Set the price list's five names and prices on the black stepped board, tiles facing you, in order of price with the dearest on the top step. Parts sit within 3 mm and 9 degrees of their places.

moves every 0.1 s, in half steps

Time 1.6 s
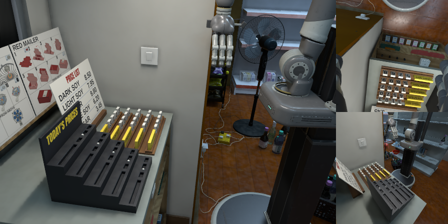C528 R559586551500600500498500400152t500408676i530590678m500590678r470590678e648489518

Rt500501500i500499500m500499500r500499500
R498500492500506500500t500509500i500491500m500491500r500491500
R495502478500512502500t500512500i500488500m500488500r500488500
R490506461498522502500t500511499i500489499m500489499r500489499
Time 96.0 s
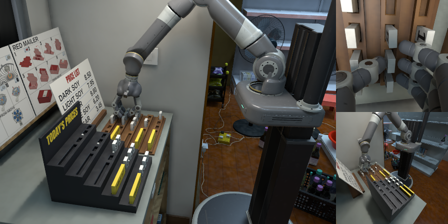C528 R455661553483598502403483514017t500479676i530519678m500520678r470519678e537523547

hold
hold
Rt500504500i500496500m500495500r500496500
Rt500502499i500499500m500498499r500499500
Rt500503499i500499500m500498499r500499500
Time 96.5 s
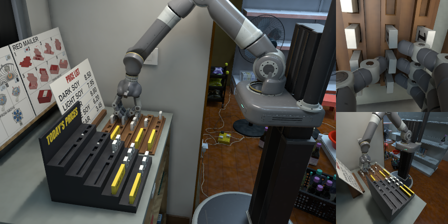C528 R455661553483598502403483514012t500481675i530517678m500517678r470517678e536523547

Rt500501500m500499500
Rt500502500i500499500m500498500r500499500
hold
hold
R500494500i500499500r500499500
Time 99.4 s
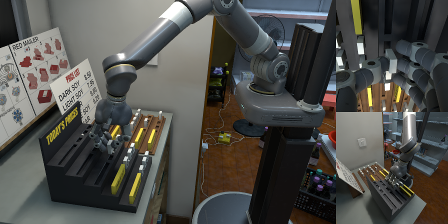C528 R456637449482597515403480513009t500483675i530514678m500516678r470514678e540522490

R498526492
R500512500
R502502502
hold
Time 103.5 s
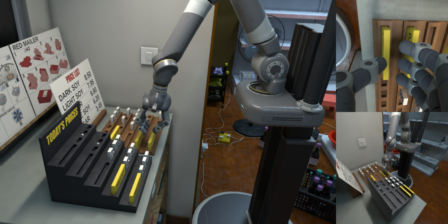C528 R489651502482598503403482516017t500479676i530519678m500519678r470519678e555503518

R506522506
R500512500
hold
hold
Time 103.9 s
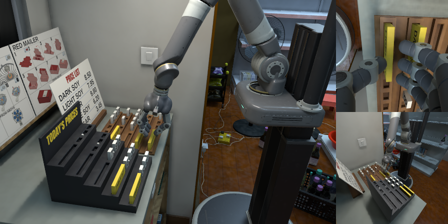C528 R489655503483598503403482516017t500479676i530519678m500519678r470519678e553504517

R500516500500498500500
R498530498
R498532498
R500522500
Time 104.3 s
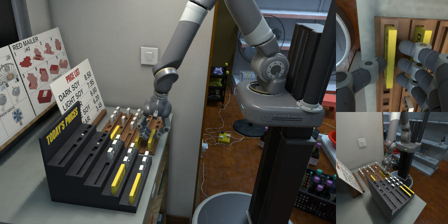C528 R489660502483598503403483515017t500479676i530519678m500519678r470519678e550507516

R502512502
hold
R500500500
hold
Rt500504500i500496500m500497500r500496500
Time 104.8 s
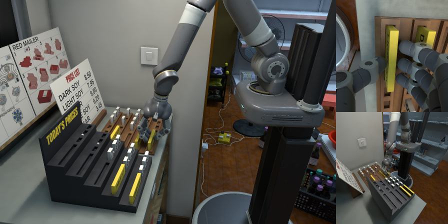C528 R489661502483598503403482515017t500479676i530519678m500519678r470519678e548508515

Rm500496500r500495500
Rt500504500i500496500m500496500r500496500
Rt500501500i500499500m500499500r500499500
Rt500503498i500499499r500499499
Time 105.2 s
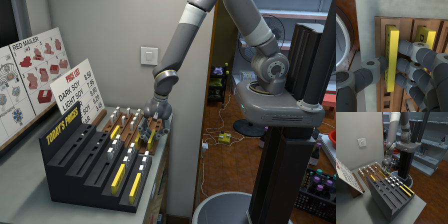C528 R489661502483598503403482515011t500482676i530516678m500516678r470515678e549508515

hold
R500498500t500504498i500498499m500499499r500498499
R500492500
R500484500t500503500
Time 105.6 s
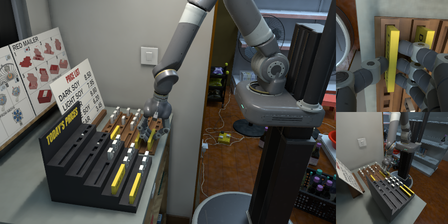C528 R489660503483598503403482515010t500483675i530516678m500516677r470515678e549507515

R500474500m500499500e517488517
R500464496
R493460482
R486460461
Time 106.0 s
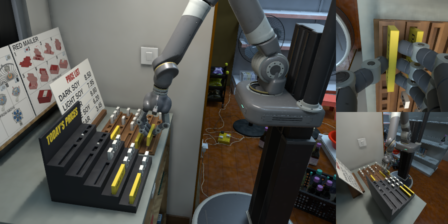C528 R488652499482598503403482515010t500483676i530516678m500516678r470515678e554504518

R481464443
R476464431502500500500
R472466418504500500500
R469468410
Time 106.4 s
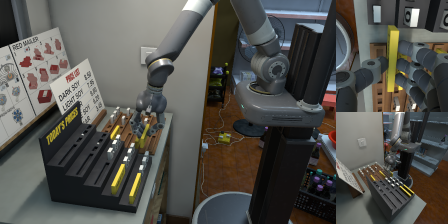C528 R483644483483598505403482514010t500483676i530516678m500516678r470515678e555504512

R467470406502500500500
R465470404502500500500
R463472402502500502500
R459476402504500502500
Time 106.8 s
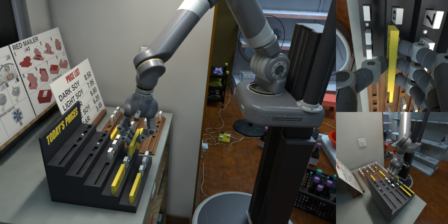C528 R475638461482598507403481514010t500483676i530516678m500516678r470515678e551508502

R459480406
R457482408502500500500
R455486413502500502500
R454490419502500502500
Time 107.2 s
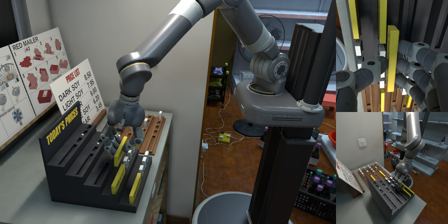C528 R465634441482598509403481514010t500483676i530516678m500516678r470515678e545517490

R454496429
R453500441502498502500
R454506460
R459512474
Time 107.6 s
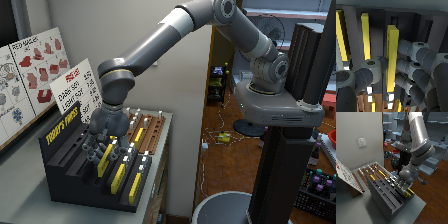C528 R455635430482598511403481513010t500483676i530516678m500516678r470515678e539529481

R475518489
R492520498
R500512500
hold
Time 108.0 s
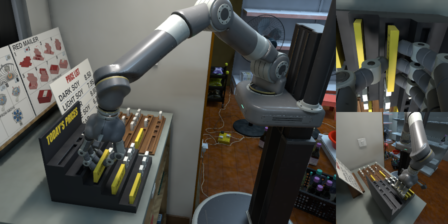C528 R452638429481598510403480513010t500483676i530516678m500516678r470515678e536533479

hold
R502502502498500498500
R504506500
R502510500
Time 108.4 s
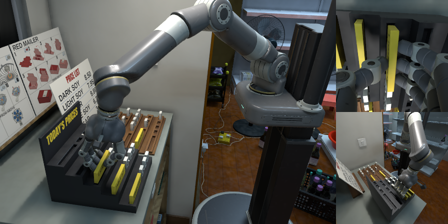C528 R453639429482598509403481513010t500483676i530516678m500516678r470515678e536533480

R500510500
R500508498e492506504
R498506498
R498512504492500500500
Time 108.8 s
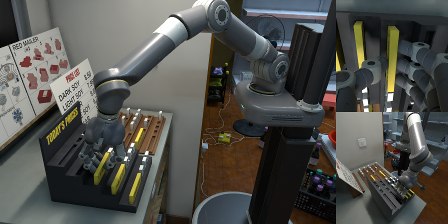C528 R452642428482598509403481513010t500483676i530516678m500516678r470515678e535534480

R500518508486500501500
R502512506490500501500
hold
hold
